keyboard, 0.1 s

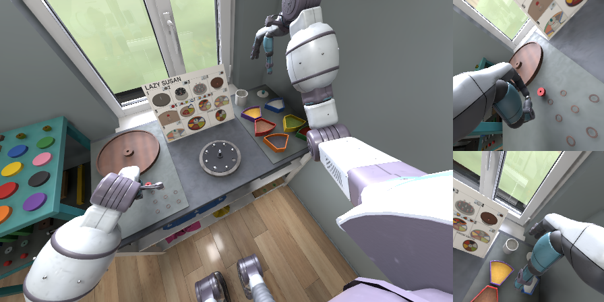R 160 349 715, 1 100 0, -37 1 93, 119, tips 21 -14 152, 30 130 154, 6 130 155. L -363 605 212, -21 97 -12, 46 0 -89, 2, tips 24 -41 133, 27 -73 136, 9 -54 86. Base. Head -22 56. Camera 673, 0 83 55, 100 0 0

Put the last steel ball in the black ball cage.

L> d23 r3 w8 q1 x2
